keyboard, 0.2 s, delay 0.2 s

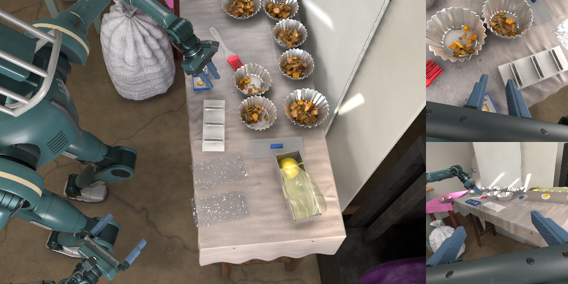R -220 1321 378, 60 7 80, 80 -7 -60, 110. L 16 1387 902, 47 83 -30, -54 0 -84, 31. Base. Camera 1471, 1 90 44, 100 -1 0

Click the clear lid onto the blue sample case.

L> d32 f1 s32 q6 l1
